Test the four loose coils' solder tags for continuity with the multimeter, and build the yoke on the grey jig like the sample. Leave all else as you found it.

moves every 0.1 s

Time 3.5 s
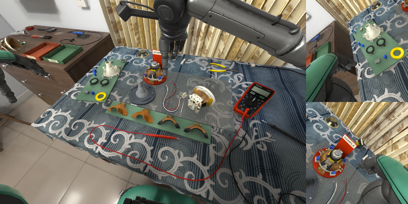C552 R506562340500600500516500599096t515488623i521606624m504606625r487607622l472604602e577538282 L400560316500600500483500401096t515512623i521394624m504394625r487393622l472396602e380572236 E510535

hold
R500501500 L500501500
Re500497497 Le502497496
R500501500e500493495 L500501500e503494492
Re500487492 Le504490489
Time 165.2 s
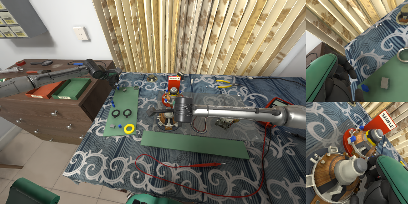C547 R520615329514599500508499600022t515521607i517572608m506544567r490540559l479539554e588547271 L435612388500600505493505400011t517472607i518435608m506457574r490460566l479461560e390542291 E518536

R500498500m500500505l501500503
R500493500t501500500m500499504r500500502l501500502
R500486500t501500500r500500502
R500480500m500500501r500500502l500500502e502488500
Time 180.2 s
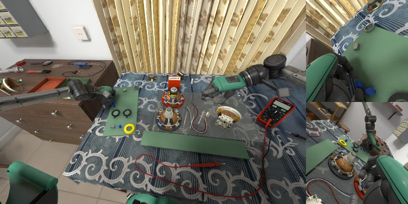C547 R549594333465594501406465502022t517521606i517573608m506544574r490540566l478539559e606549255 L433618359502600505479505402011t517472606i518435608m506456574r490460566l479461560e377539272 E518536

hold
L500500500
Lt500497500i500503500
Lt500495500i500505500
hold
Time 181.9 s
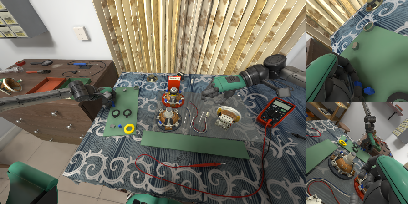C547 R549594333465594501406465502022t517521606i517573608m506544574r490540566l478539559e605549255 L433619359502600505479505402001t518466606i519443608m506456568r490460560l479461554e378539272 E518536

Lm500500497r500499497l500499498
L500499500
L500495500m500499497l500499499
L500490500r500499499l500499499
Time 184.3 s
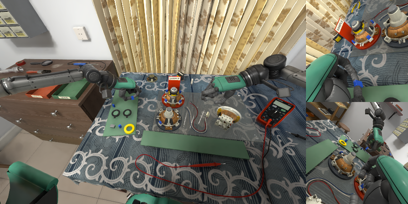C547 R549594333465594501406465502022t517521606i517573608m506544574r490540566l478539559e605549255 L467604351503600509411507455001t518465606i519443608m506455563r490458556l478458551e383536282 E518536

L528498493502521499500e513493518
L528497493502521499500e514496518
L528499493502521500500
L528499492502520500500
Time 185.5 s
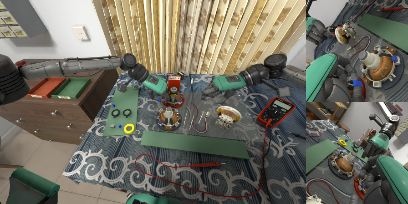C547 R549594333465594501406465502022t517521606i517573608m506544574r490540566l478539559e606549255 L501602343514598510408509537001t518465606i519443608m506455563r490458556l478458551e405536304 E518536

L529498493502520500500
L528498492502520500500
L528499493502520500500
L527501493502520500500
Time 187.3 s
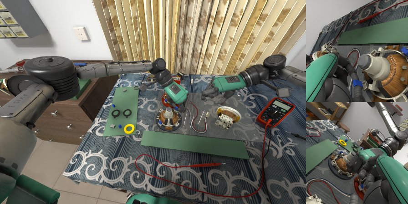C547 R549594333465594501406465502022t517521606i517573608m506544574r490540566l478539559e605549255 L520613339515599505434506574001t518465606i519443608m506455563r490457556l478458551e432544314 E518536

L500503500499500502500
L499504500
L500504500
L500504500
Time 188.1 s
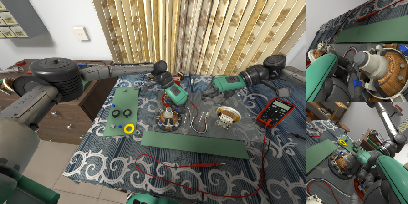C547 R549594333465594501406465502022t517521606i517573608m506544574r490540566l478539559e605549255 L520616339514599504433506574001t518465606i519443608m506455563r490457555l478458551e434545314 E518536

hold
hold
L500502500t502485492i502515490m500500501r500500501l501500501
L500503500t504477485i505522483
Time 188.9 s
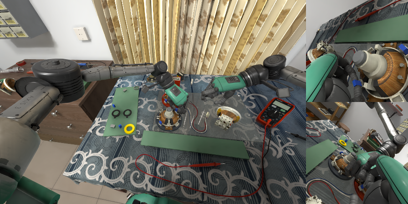C547 R549594333465594501406465502022t517521606i517573608m506544574r490540566l478539559e606549255 L520616339514599504433506574001t518465606i519443608m506455563r490457557l478458552e434546314 E518536

L499513500
L499514500
L499515500
L499514499
L499510499
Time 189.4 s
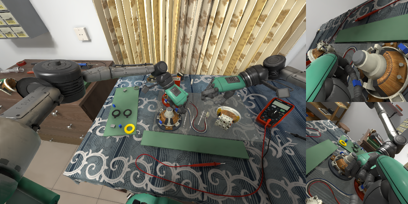C547 R549594333465594501406465502022t517521606i517573608m506544574r490540566l478539559e606550256 L520616340514599504433506574001t518465605i519443607m506455563r490457556l478458551e435546314 E518536

L499506500
L499505500
hold
hold
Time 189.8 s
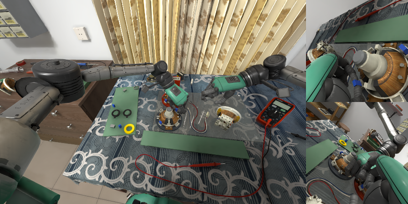C547 R549594333465594501406465502022t517521606i517573608m506544574r490540566l478539559e605549255 L520616339514599504433506574001t518465606i519443607m506455563r490457556l478458551e434546314 E518536

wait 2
Lt501486492i503514492
Lt500501500i500501500
Li500499500
Lt500502500i500498500
Lt500503501i500497501
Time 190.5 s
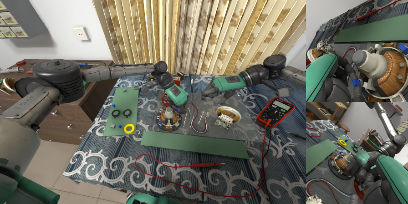C547 R549594333465594501406465502022t517521606i517573608m506544574r490540566l478539559e605549255 L520616339514599504433506574002t518466605i519442606m506455563r490457556l478458551e434546314 E518536

Lt500504501i499497501
L499504499t500506502i499493502m500501504r500502503l500501503
Lt499506502i498492502m500501506r500501503
Lt499503501i498491503m500500506r500502506l501502506
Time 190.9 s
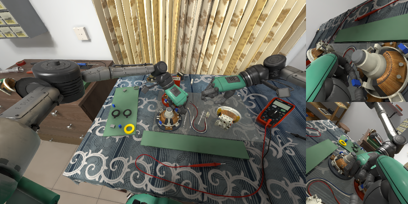C547 R549594333465594501406465502022t517521606i517573608m506544574r490540566l478539559e605549255 L520617339513599504433506574010t518472606i518437607m506456566r490458558l478459553e434546314 E518536

Lt499499500i499497501m500500506r500501504l500501504
L500496500t500498500i500501500m500500505l500500503e501494501
L500490500m500501504r500500502l500500502
L500483500i500502500r500500502
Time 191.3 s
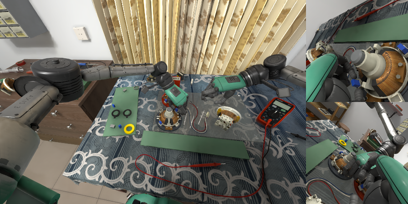C547 R549594333465594501406465502022t517521606i517573608m506544574r490540566l478539559e605549255 L520616339514599504434506574010t518471606i517435608m507456573r490459563l478460557e434545314 E518536

L500481500r500500502
L500483500r500500502l501500501
hold
hold
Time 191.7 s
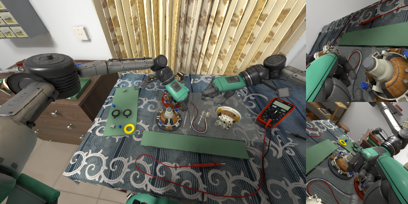C547 R549594333465594501406465502022t517521606i517573608m506544574r490540566l478539559e605549255 L520610339514599504434506574009t518470606i517436608m507457574r490459565l479460559e433542314 E518536

Lr500501501l500501501
hold
L500499500499500501500t500502500i500499500
L499494500497501503500
L499491499495502506500t500501500
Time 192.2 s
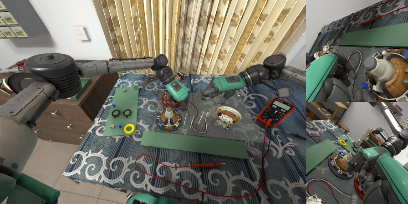C547 R549594333465594501406465502022t517521606i517573608m506544574r490540566l478539559e605549255 L520609339512599502434506575011t518472606i517435608m507457574r490460566l478461560e434542314 E518536

L499494499494502507500
L499500499494502507500
hold
L500501500498501502500
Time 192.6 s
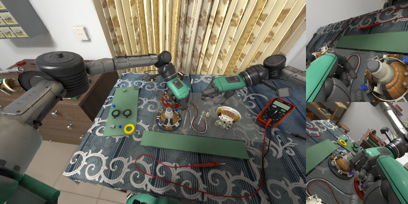C547 R549594333465594501406465502022t517521606i517573608m506544574r490540566l478539559e605549255 L519608338504600495435506576011t518472606i517435608m507457574r490460566l478461560e439542315 E518536

hold
hold
hold
L500505499
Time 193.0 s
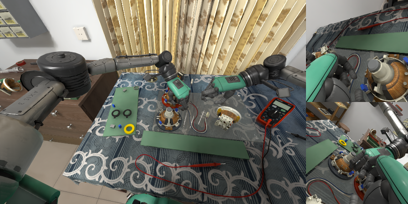C547 R549594333465594501406465502022t517521606i517573608m506544574r490540566l478539559e605549255 L519608338503600494435506576011t518472606i517435608m507457574r490460566l478461560e440542315 E518536

L500511499
L500514499
L500512500
L501509500e503501500
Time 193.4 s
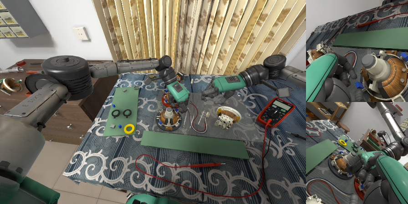C547 R549594333465594501406465502022t517521606i517573608m506544574r490540566l478539559e605549255 L519613338503600494435506576011t518472606i517435608m507457574r490460566l478461560e441544314 E518536

L501508499
L500505499
hold
hold
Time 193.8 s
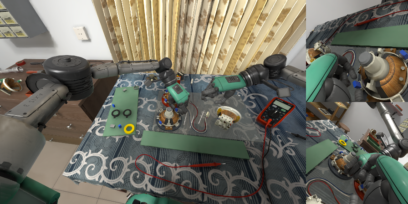C547 R549594333465594501406465502022t517521606i517573608m506544574r490540566l478539559e606549255 L519615338503600494435506576011t518472606i517435608m507457574r490460566l478461560e442545314 E518536

Lt500497500i500503500
Lt500495500i501506500
hold
Li501506500
Li501506500
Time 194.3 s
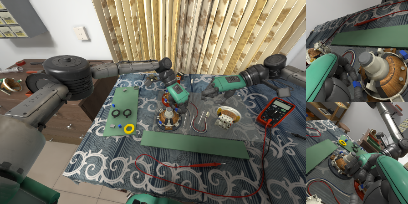C547 R549594333465594501406465502022t517521606i517573608m506544574r490540566l478539559e605549255 L519615338503600494435506576003t518467606i518441608m507457574r490460566l478461560e441545314 E518536

Lt500498500i500506500
Lt501497498i501505497
Lt502487492i503513490m500500498r500500497l501499498
Lt503478485i505520483m500500497
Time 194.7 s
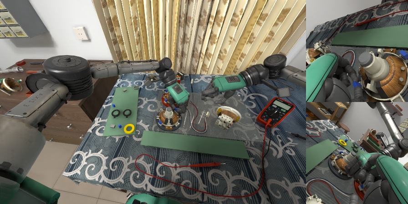C547 R549594333465594501406465502022t517521606i517573608m506544574r490540566l478539559e605549255 L519615338503600494435506576001t518467606i518444608m507457573r490460565l479461559e441545314 E518536

Lt503476484i505522482m500500497r500500497l501500497
Lt503474483i506524481m500500497r500500497l500500497
Lt503474482m500500497r500500497
Li506525480m500500497r500500497l500500498
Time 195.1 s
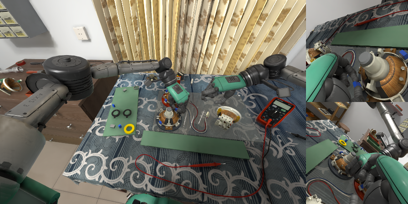C547 R549594333465594501406465502022t517521606i517573608m506544574r490540566l478539559e605549255 L519615338503600494435506576001t518466607i519444609m507457569r490460561l479460556e441545314 E518536

Lm500500497r500500497l501499498
hold
L500503500m500500497r500499498l500499498
L500506500
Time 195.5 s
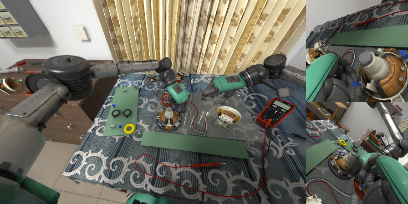C547 R549594333465594501406465502022t517521606i517573608m506544574r490540566l478539559e606549255 L519615338503600494435506576001t518466607i518443609m507457566r490460558l479459553e442545314 E518536

L500508500
L500509500m500499498r499499499l500499498
L500512500
L500514500
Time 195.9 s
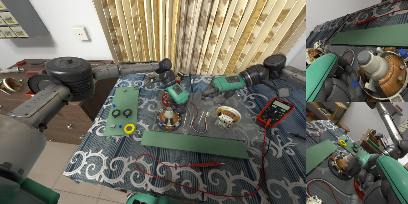C547 R549594333465594501406465502022t517521606i517573608m506544574r490540566l478539559e606549255 L520616339504600495435507576001t518465606i519443608m507456563r490459557l478458551e442546315 E518536

Lm500499499r500499499
hold
L499510500
L499506500
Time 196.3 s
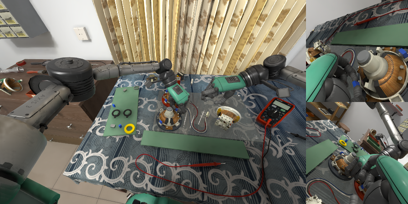C547 R549594333465594501406465502022t517521606i517573608m506544574r490540566l478539559e606549255 L520616339504600494435507576002t518465606i519443608m507455562r490458556l478458551e442546315 E518536

L499502500
L499500500t502480488i504521487r500499500
L499499500t501493496i502508496
Lt500500499i500500499r500501500
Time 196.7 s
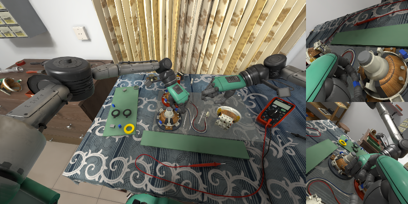C547 R549594333465594501406465502022t517521606i517573608m506544574r490540566l478539559e605549255 L519616338503600494435506576001t518465606i519443609m507455562r490457556l478458551e442545314 E518536

Lt500501499i499498499r500501500
Lt500503500i499497500
Lt500503501i500498500
Lt500506500i500494500m500501502r500500501l500501501
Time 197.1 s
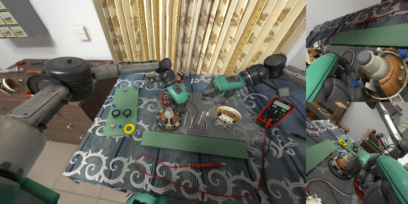C547 R549594333465594501406465502022t517521606i517573608m506544574r490540566l478539559e606549255 L519616338503600494435506576006t518469606i518440608m507455562r490458556l478458551e442545314 E518536

Lt500504500i499494499m500501506r500502503
Lm500500507r500501506l500501504
Lm500500506l501503505
L500499499m500500505r500500503l501501505
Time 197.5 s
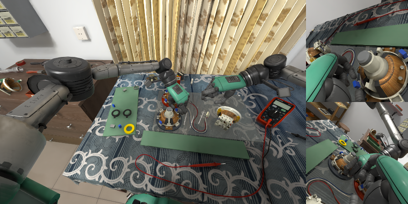C547 R549594333465594501406465502022t517521606i517573608m506544574r490540566l478539559e606549255 L519616338503600494435506576012t518472606i517434607m507456570r490459562l479461556e442545314 E518536

L500495499m500501504r500500502
L500490500m500501503r500500502l500499503
L500486500r500500502l500500502
L500484500r500500502e498490501
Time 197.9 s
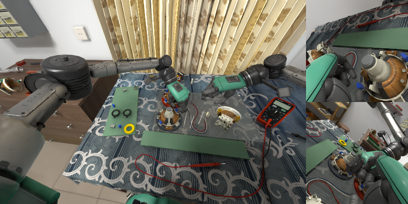C547 R549594333465594501406465502022t517521606i517573608m506544574r490540566l478539559e606549255 L519612338503600494435506576012t518472606i517434607m507457574r490460564l479461559e441544314 E518536

L500484500r500500502
L500487500l500500501
L500493499
hold
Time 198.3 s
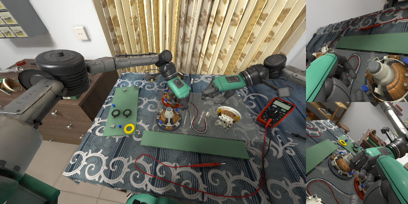C547 R549594333465594501406465502022t517521606i517573608m506544574r490540566l478539559e605549255 L519607338503600494435506576012t518472606i517434607m507457574r490460566l478461560e440541315 E518536

hold
hold
L493495501501499499500
L485489503502497498500
L472480505504495496500
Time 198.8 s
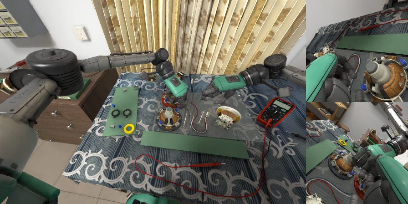C547 R549594333465593501407465502022t517521606i517573608m506544574r490540566l478539559e605549255 L515605339505600496434506574012t518472606i517434607m507457574r490460566l478461560e436540314 E518536

L463475506505494495500e452485491
L455473508505493494500e446484486
L451476509505492494500
L448483509506491495500
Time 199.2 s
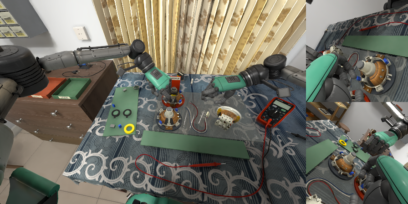C547 R549594333465593500407465502022t517521606i517573608m506544574r490540566l478539559e605549255 L498595342513599505427506568012t518472606i517434607m507457574r490460566l478461560e416535309 E518536

L446488510507491495500
L445494510506492495500e454499470
L445498510506492495500e459500469
L445501510506492495500e463502468
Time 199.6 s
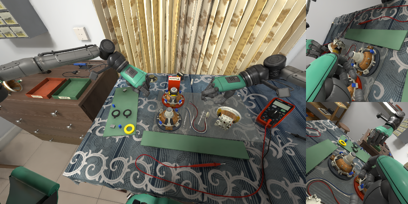C547 R549594333465594501407465502022t517521606i517573608m506544574r490540566l478539559e606549255 L477593346519597516420506559012t518472606i517434607m507457574r490460566l478461560e397535298 E518536

L445505510507492495500e467505468
L446508510507492495500
L447513509507492496500
L449520508507491496500
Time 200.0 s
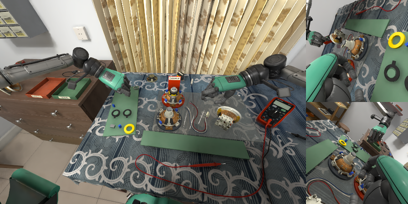C547 R549594333465594501406465502022t517521606i517573608m506544574r490540566l478539559e606549255 L455597350523593528414506550012t518472606i517434607m507457574r490460566l478461560e385537284 E518536

L452526508507491496500
L458528508507492497500
L465527507506494498500
L477523504504496498500
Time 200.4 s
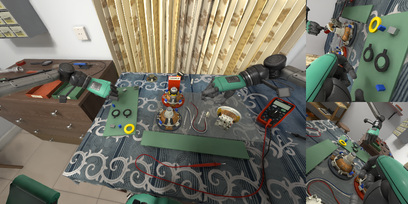C547 R549594333465594501406465502022t517521606i517573608m506544574r490540566l478539559e606549255 L440607354524589538409506542012t518472606i517434607m507457574r490460566l478461560e379539276 E518536

L488519501502498499500
L496511500
hold
hold
hold
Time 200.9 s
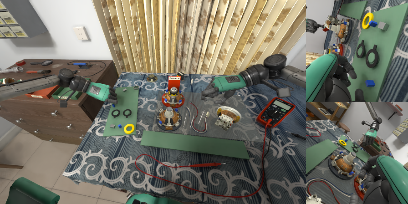C547 R549594333465594501406465502022t517521606i517573608m506544574r490540566l478539559e606549255 L438611354524589540409506541012t518472606i517434607m507457574r490460566l478461560e379539275 E518536

hold
L500505500
L501510499
L501514499
L501512500
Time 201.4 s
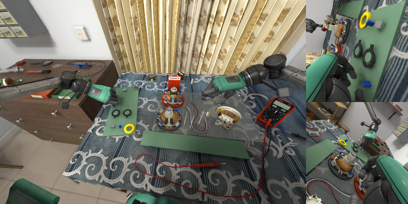C547 R549594333465594501406465502022t517521606i517573608m506544574r490540566l478539559e606549255 L438614354524589539409506541012t518472606i517434607m507457574r490460566l478461560e380540276 E518536

L500511500
L500509499
hold
hold
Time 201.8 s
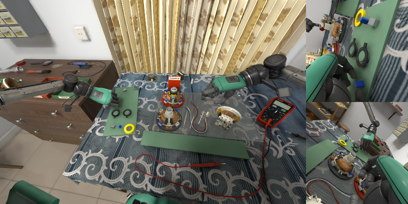C547 R549594333465594501406465502022t517521606i517573608m506544574r490540566l478539559e606549255 L438618354524589540409506541012t518472606i517434607m507457574r490460566l478461560e380541277 E518536

hold
Lt500495500i501505500
hold
Li500505500
Li500505500
